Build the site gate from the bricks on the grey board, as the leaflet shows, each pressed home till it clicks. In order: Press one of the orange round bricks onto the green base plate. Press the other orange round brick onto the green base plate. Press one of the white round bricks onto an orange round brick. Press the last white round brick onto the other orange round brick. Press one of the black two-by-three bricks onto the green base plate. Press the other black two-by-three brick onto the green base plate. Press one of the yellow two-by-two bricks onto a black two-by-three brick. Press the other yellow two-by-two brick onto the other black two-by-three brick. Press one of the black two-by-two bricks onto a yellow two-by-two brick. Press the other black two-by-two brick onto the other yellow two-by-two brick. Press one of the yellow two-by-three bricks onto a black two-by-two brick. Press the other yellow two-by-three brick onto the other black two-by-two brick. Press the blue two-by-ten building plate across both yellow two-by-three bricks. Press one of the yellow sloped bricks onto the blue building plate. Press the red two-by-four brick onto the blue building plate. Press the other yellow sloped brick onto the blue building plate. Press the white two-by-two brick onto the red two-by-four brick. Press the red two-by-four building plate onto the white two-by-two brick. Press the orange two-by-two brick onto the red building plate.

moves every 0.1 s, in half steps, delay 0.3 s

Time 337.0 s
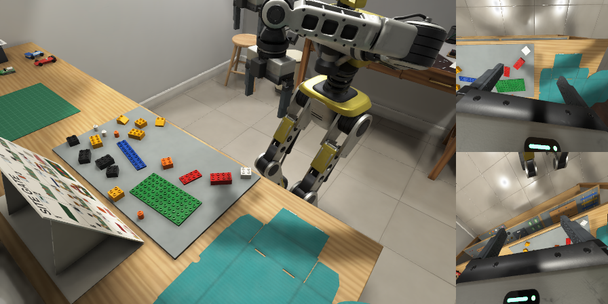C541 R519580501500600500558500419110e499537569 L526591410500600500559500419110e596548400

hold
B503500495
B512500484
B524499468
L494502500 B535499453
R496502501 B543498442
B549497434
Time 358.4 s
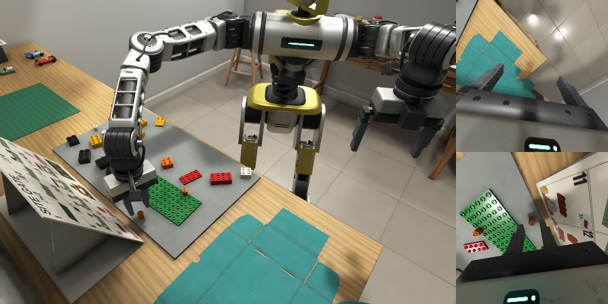C541 R447651372500600500420500441031e449575441 L583591367500600500599500487110e639548412

hold
R500500500
hold
R500500500500500500469
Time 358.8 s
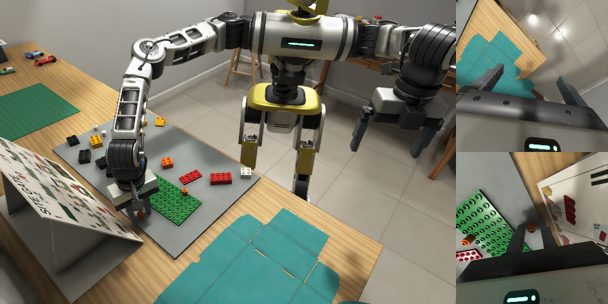C541 R447656372500600500420500440031e450578440 L583591367500600500599500487110e639548412

hold
hold
hold
hold
hold
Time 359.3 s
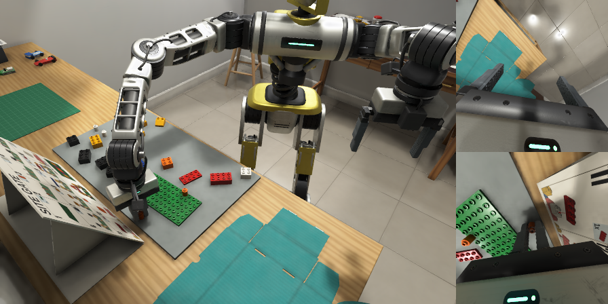C541 R447656372500600500420500440014e450578440 L583591367500600500599500487110e639548412

R503474508500502500500
R507450523500506500500e478462525
R519452557500512500500e457456553
R530472590500518500500e444466576
R537486609500520500500e446474587
R541496615501522498500
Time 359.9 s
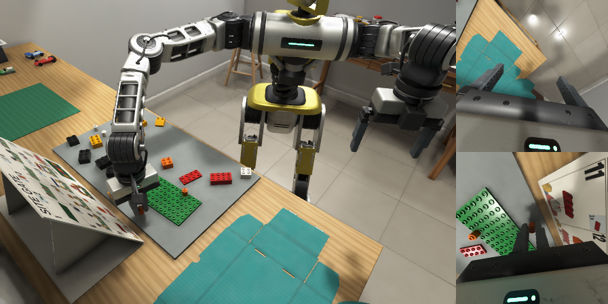C541 R448649376500600500418500443014e445571447 L583591367500600500599500487110e639548412

R533514592503518499500
R518530554503512499500
R507528523
R502514505
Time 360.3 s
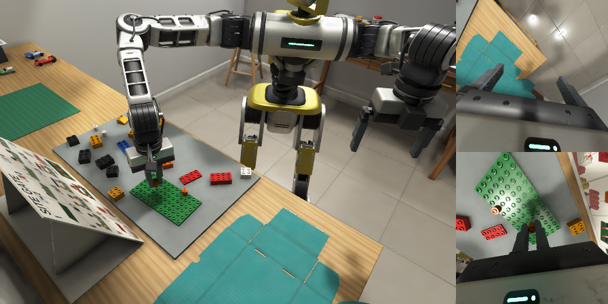C541 R457647398500600499410499456014e435568464 L583591367500600500599500487110e639548411

R500502500
hold
hold
R500504500
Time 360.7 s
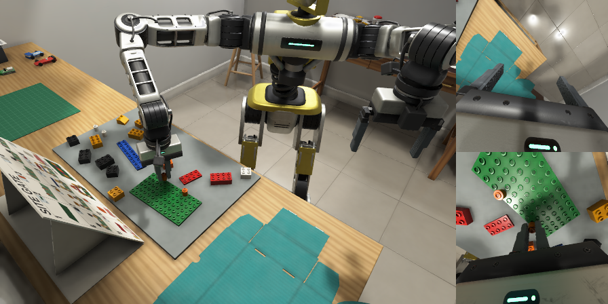C541 R458651403500600500409500459014e434570465 L583591367500600500599500487110e639548412

R500510500
R500514500
R500514500
R500512500
R500512500
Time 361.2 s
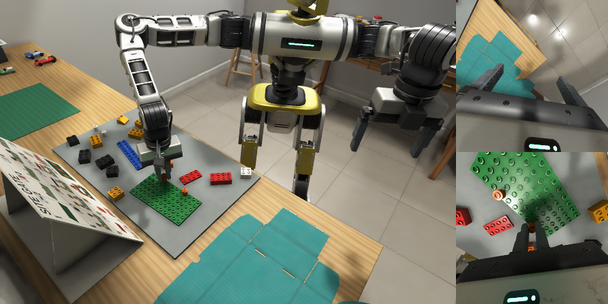C541 R458653403500600500409500459014e435570465 L583591367500600500599500487110e639548412

R500514500
R500512500
hold
hold
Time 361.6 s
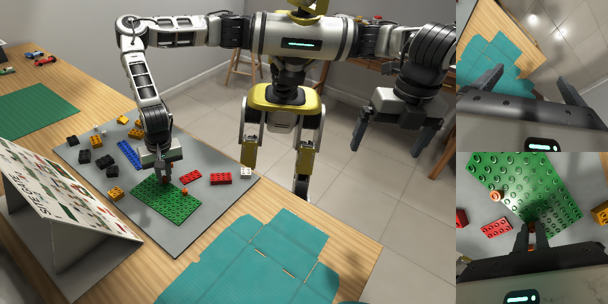C541 R458654403500600500409500459015e435571464 L583591368500600500599500487110e639548412

R500508500
R500504500
R500502500
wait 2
R500500500500500500513
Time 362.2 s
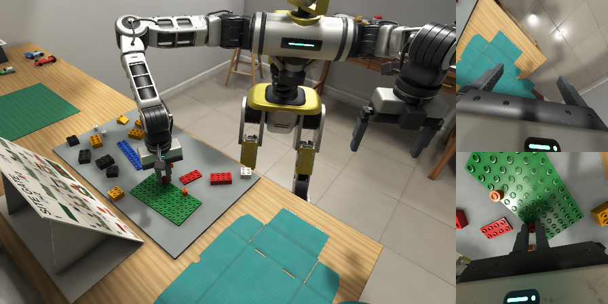C541 R458655403500600500409500459014e435571464 L583591367500600500599500487110e639548412

hold
hold
hold
hold
hold
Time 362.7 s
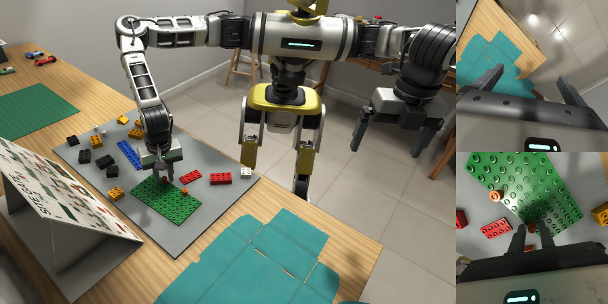C541 R458655403500600500409500459027e435571464 L583591367500600500599500487110e639548412

R497474503
R488450512500502500500
R460446535500506500500
R432462559500510500504
R414480573500512500500
R410496578500512500500
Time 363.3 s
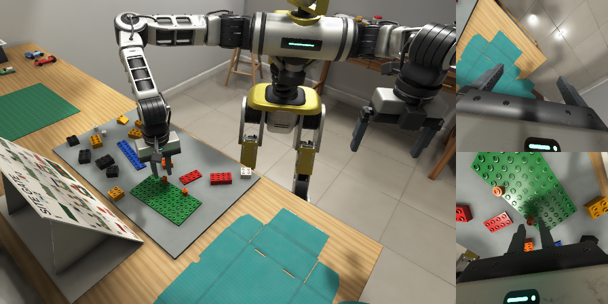C541 R454646406500600500408500461027e432570471 L583591367500600500599500487110e639548412

R410504578500514500500
R410506578502514501500
R410504578502512501500
R410504578500512500500e513532574
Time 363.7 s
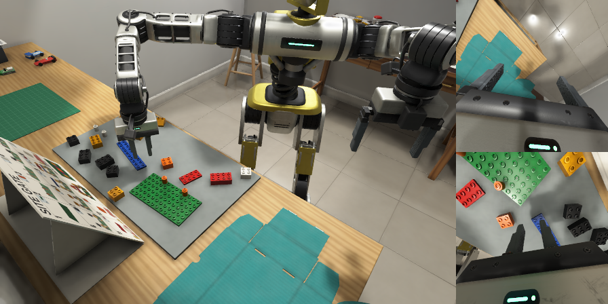C541 R436644423500600499405500470031e429575494 L583591367500600500599500487110e639548412

R412506579500512500500e515532568
R411506576502512501500e517528556
R411504576502514501500
R416504574502512501500
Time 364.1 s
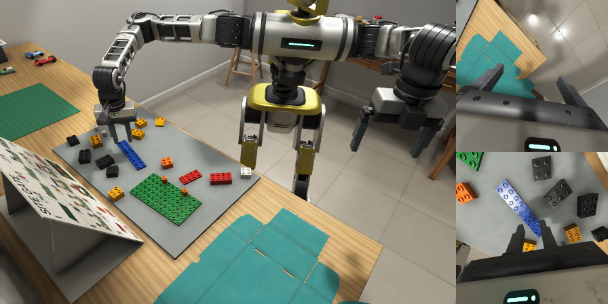C541 R417645440501600499402500479031e432582510 L583591367500600500599500487110e639548412

R434504558499510502500
R457502538499506502500
R478502519
hold
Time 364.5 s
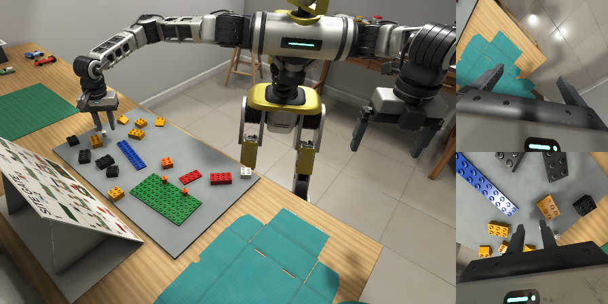C541 R400646456500600500401500488031e435585518 L583591368500600500599500487110e639548412

R499500497
hold
R501504498
R500524500
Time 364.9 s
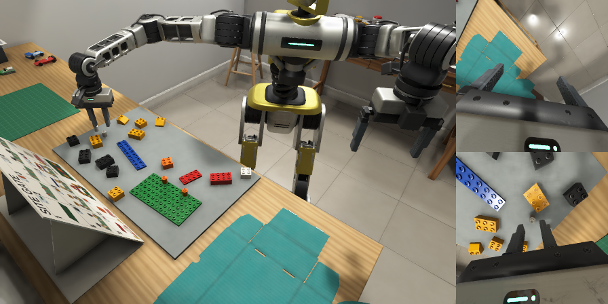C541 R397646458500600500401500489031e435585519 L583591367500600500599500487110e639548412

R498542499e497504492
R498544499e496506489
R500534500
R500518500500500500500
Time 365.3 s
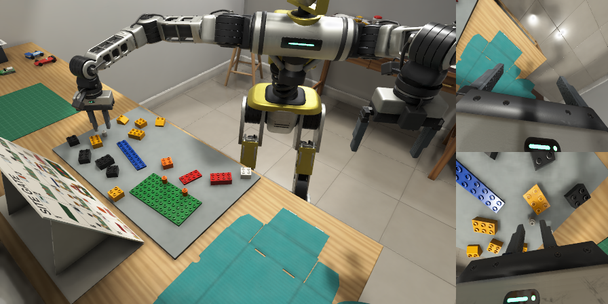C541 R397652458500600500401500489031e435585518 L583591367500600500599500487110e639548412

hold
R500500500
hold
R500500500500500500469
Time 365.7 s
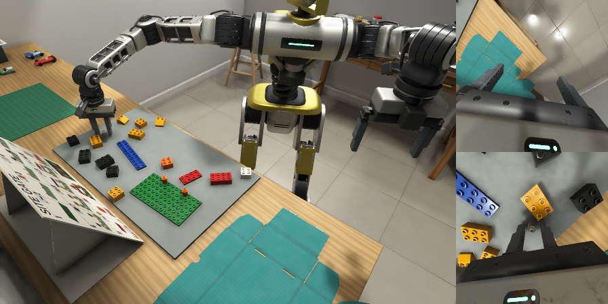C541 R397656458500600500401500489031e435585517 L583591367500600500599500487110e639548412

hold
hold
hold
hold
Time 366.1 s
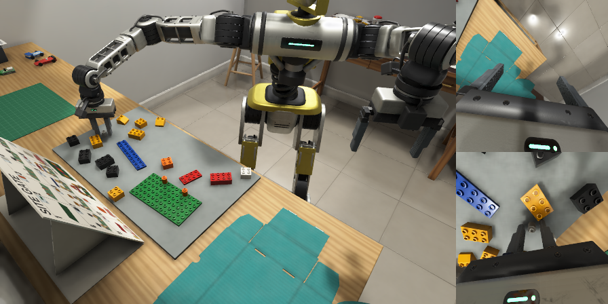C541 R397656458500600500401500489015e435585517 L583591367500600500599500487110e639548412

hold
R503472497
R511444490500498500500
R539436467500494500500
R567444443500490500500e493496481
R586464427502488501500e489494466
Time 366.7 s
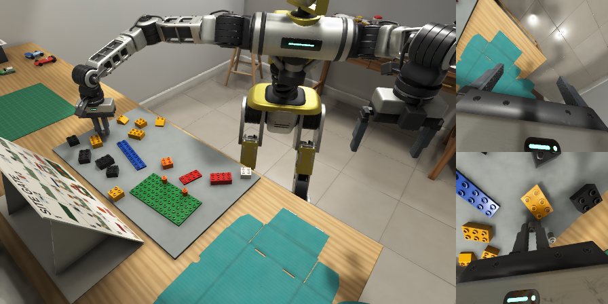C541 R398650457500600500401500488014e435585518 L583591367500600500599500487110e639548412

R591484420501488498500
R594494417501486498500
R596498418501486498500
R596498418498486499500
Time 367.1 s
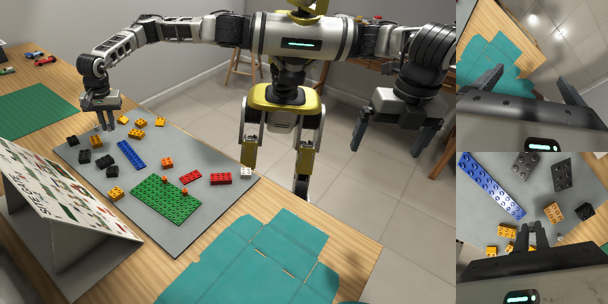C541 R412642444499600500402499481014e433582512 L583591367500600500599500487110e639548411

R594498417498488499500
R596498418498488499500
R596498418498486499500
R593502419498486499500
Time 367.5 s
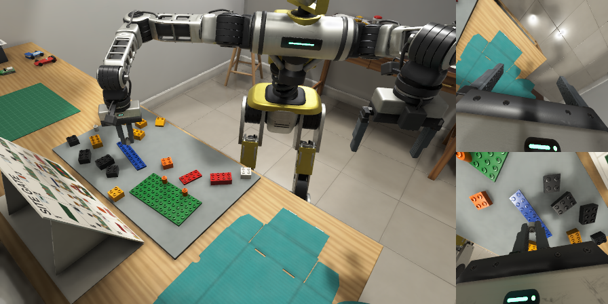C541 R434641424500600500405500470014e429575495 L583591368500600500599500487110e639548411

R586510425501488498500
R559522447500492500500
R529532474498496499500e514496458
R509524491498498499500
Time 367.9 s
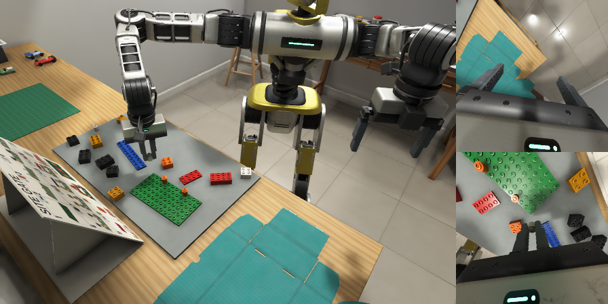C541 R452641408500600500408500462014e432569472 L583591367500600500599500487110e639548411

hold
hold
hold
hold
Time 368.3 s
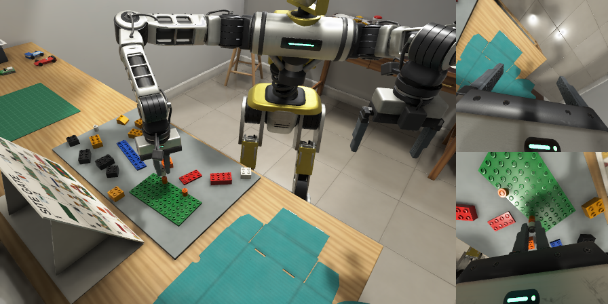C541 R458646403500600500409500459014e434568467 L583591367500600500599500487110e639548412

R499506502
R499512502
R500514500
R500512500
R500512500
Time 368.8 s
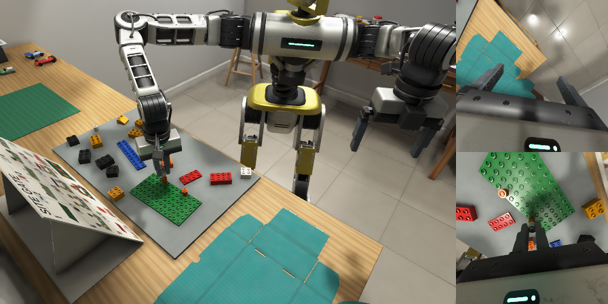C541 R458647403500600500409500459014e434569467 L583591367500600500599500487110e639548412

R499512502
R499514502
R499512502
hold
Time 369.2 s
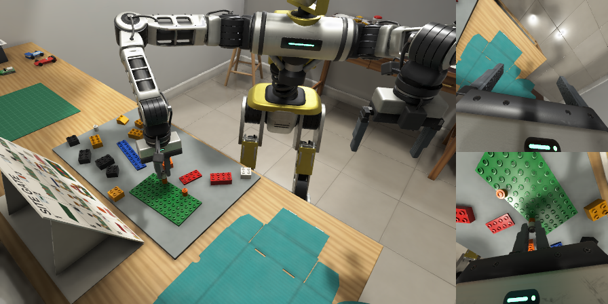C541 R458649403500600500409500459014e434569466 L583591368500600500599500487110e639548412

hold
R499508502
R499504502
R499502502
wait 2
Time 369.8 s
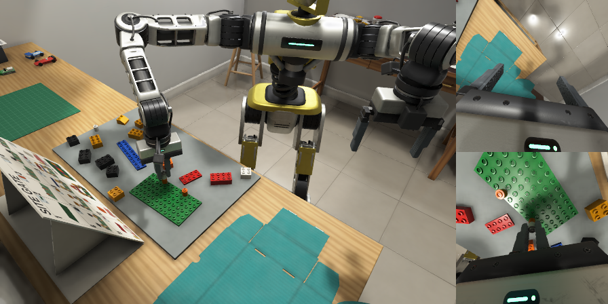C541 R458649403500600500409500459014e434569466 L583591368500600500599500487110e639548412

R500502500500500500513
hold
hold
hold
hold
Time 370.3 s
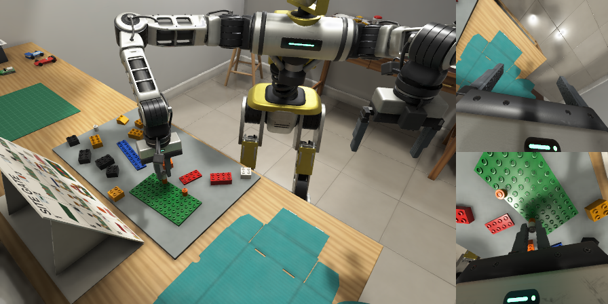C541 R458650403500600500409500459027e434570466 L583591367500600500599500487110e639548412

hold
R497472501
R490442507500502500500
R467430529500506500500
R441436553500508500504
R421462568500510500500
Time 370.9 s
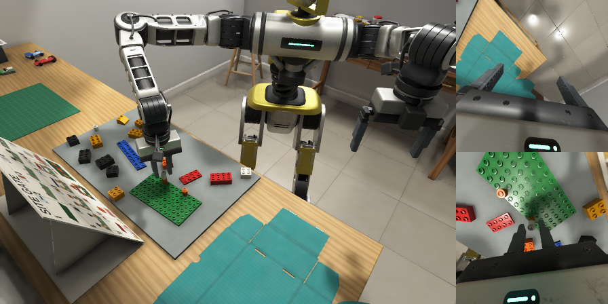C541 R457644403500600500409500460027e433568469 L583591367500600500599500487110e639548412

R411490576502510501500
R408510579503512499500
R406516578500512500500
R408520579500512500500
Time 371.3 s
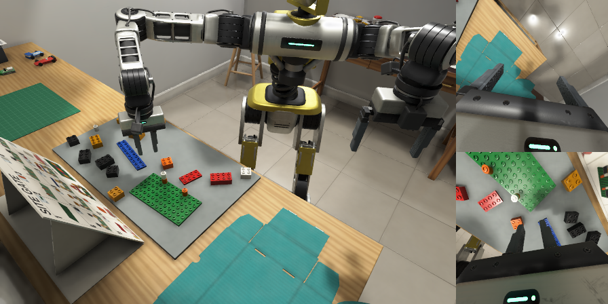C541 R439635419500600500406500467031e430572488 L583591367500600500599500487110e639548412

R408520579502512501500e513538574
R408520579502512501500
R408520577500512500500
R407520581502512501500
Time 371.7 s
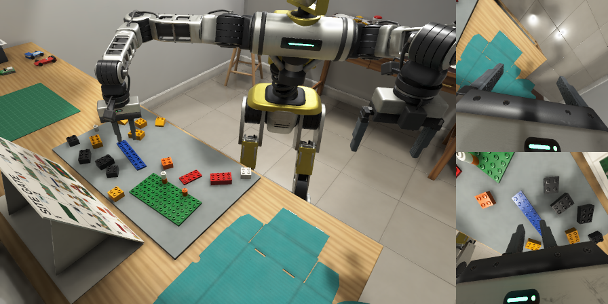C541 R422639435500600500403500475031e431580506 L583591367500600500599500487110e639548412

R408518579501510503500
R410518578501510503500e513516530
R414518573500512500500e508514517
R433516557500510500500e502504505
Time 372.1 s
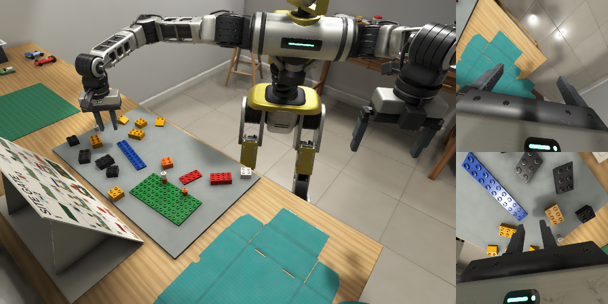C541 R402643452500600500401500483031e434585517 L583591367500600500599500487110e639548412

R454510539e501500503
R477504516501502503500e502504501
R494500504e500502500
hold
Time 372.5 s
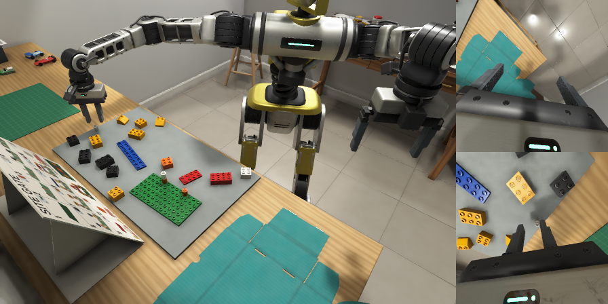C541 R388646465501600500401501489031e436586519 L583591367500600500599500487110e639548412

hold
hold
hold
R498524499
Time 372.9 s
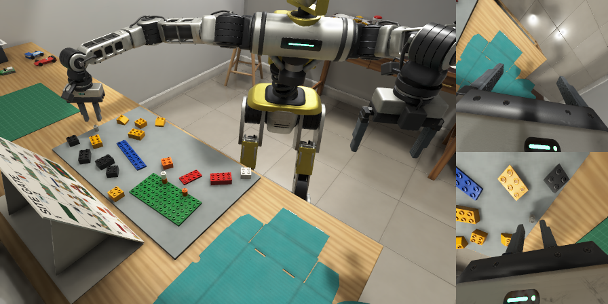C541 R387646466500600500401500490031e436587519 L583591367500600500599500487110e639548412

R498546499
R500548500
R500536500
R499518502
hold
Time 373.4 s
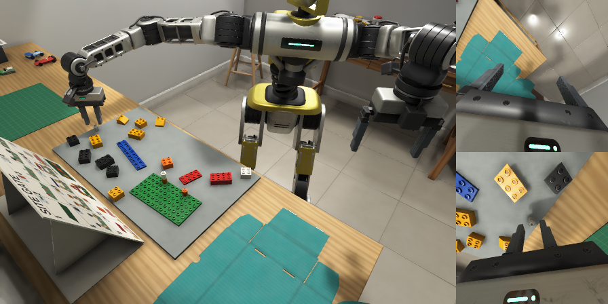C541 R387652466500600500401500490031e435586518 L583591367500600500599500487110e639548412

hold
R500500500500500500469
hold
hold
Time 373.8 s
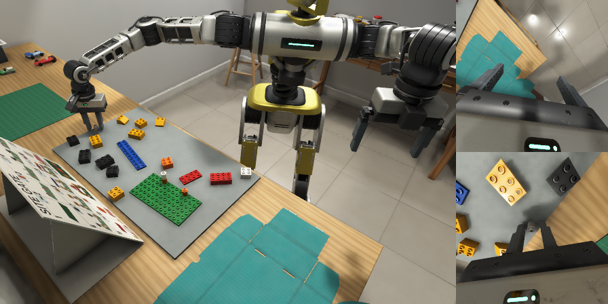C541 R387656466500600500401500490031e435586518 L583591367500600500599500487110e639548412

hold
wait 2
R504470495
R514442489e503504508
R543436467500504500500e502504505
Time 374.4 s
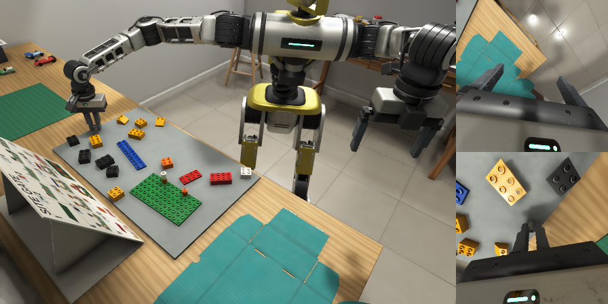C541 R387656466500600500401500490014e435586517 L583591367500600500599500487110e639548412

R573446441500506500500e499498497
R591466425501506498500e492490483
R599486417499506497500e488486473
R601496416501506498500e485484460
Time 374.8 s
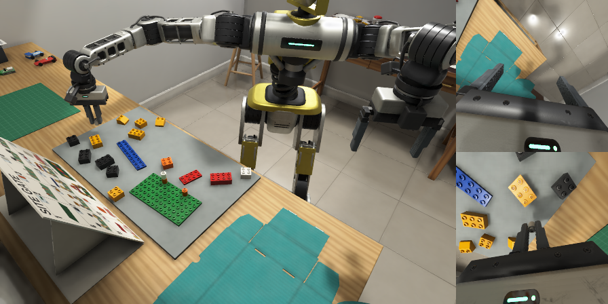C541 R398643456499600500400499493014e435586519 L583591367500600500599500487110e639548412

R603498417500506500500e484480449
R601498416498508499500
R601498416498508499500
R601498416501506498500
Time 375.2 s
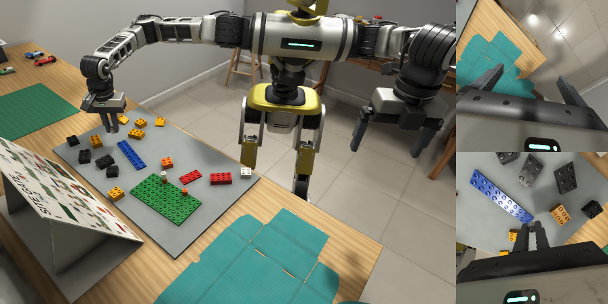C541 R417642440499600501400499496014e432583510 L583591367500600500599500487110e639548412

R600498418500506500500
R600498418498506499500
R601498416498508499500
R601498416498508499500
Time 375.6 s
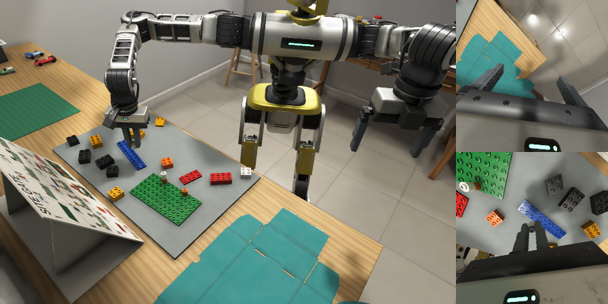C541 R441641420499600501400499502014e429574492 L583591367500600500599500487110e639548412

R599498415498506499500
R599502417499506497500
R592510423500506500500
R563524447500504500500
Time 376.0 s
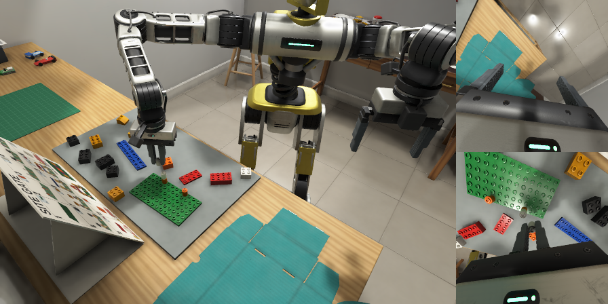C541 R460641403500600500400500507014e434568468 L583591367500600500599500487110e639548412

R534532474
R510522492
hold
hold
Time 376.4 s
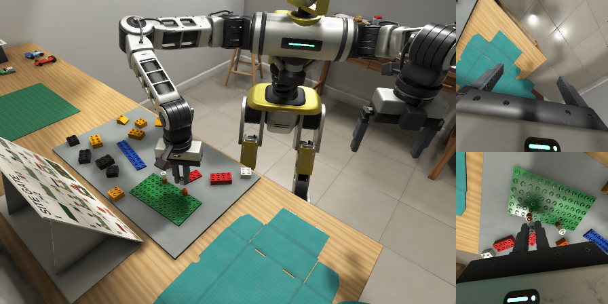C541 R474645391500600501400500510014e441568451 L583591367500600500599500487110e639548412

hold
hold
hold
R497500501
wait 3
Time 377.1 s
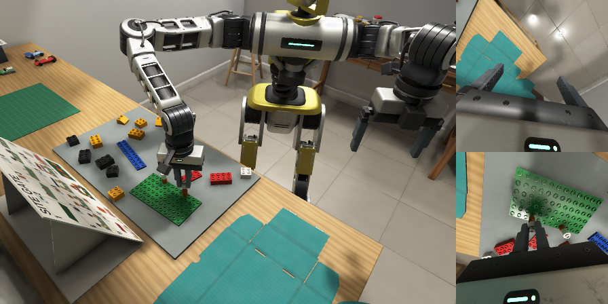C541 R474646391500600500400500510014e441569451 L583591367500600500599500487110e639548412

R502506501
R502512501e504496495
R502516501
R501512498
R500512500
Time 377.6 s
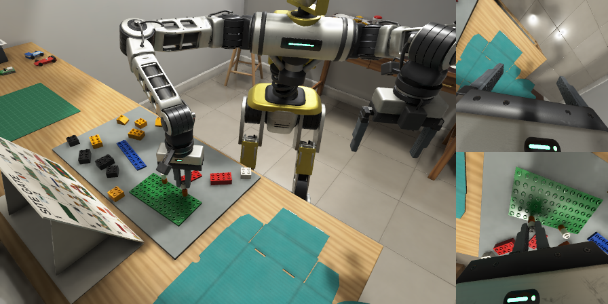C541 R474647391500600500400500510014e442568451 L583591367500600500599500487110e639549412

R500512500
R500514500
R500512500
hold
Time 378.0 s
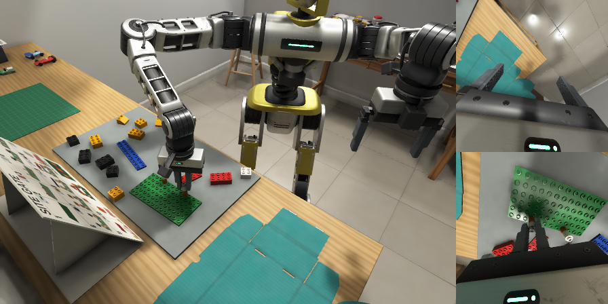C541 R474649391500600500400500510014e442569450 L583591368500600500599500487110e639549412

hold
R500508500
R500502500
hold
hold
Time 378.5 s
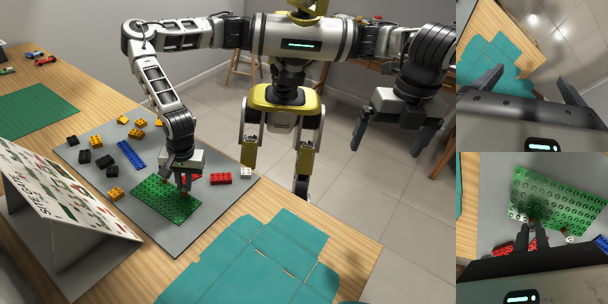C541 R474649391500600500400500510014e442569450 L583591368500600500599500487110e639549412

hold
R500502500500500500513
hold
hold
hold
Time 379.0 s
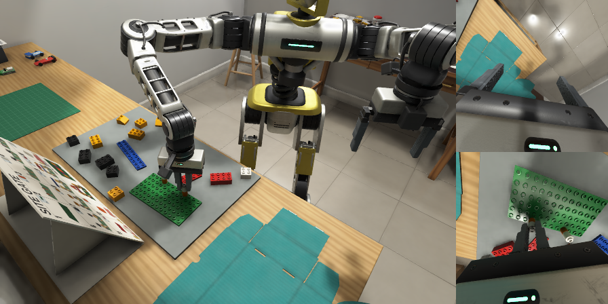C541 R474650391500600500400500510025e442569450 L583591367500600500599500487110e639549412

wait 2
R497470501500502500500
R487440505500506500500
R455430522500514500500
R420440537500524500513
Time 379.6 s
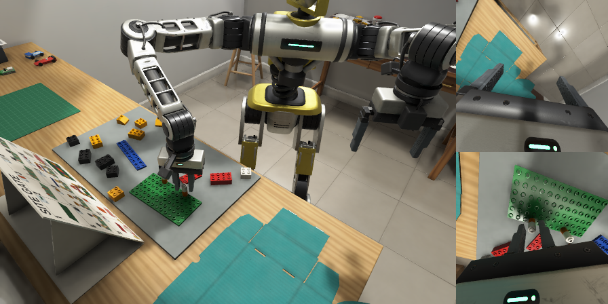C541 R474648391500600500401500510027e442568451 L583591367500600500599500487110e639549412

R395470547500530500500
R385500551500532500500
R382518552500534500500e473518575
R382524552500534500500e480516570
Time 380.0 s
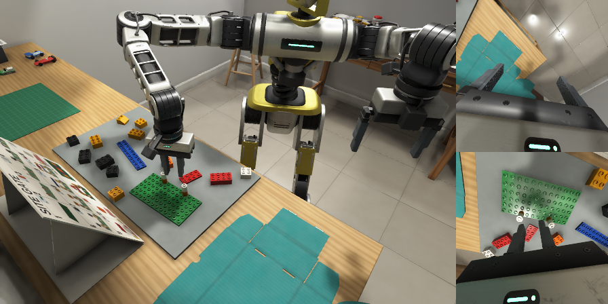C541 R462636397500600500403500523040e435566465 L583591367500600500599500487110e639549412

R382528552502532501500
R382528552502532501500
R385526551499532502500
R390524549499532502500
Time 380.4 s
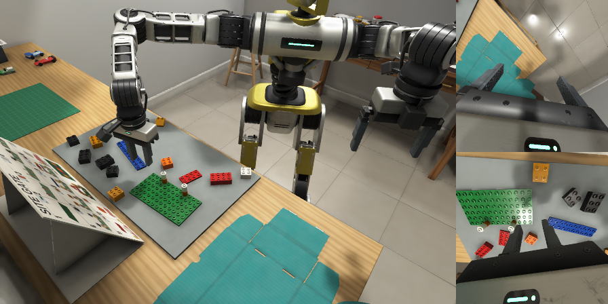C541 R437639409501600500411501546040e430571481 L583591368500600500599500487110e639548412

R415520539500524500500
R445512526500516500500
R473506512501508503500
hold
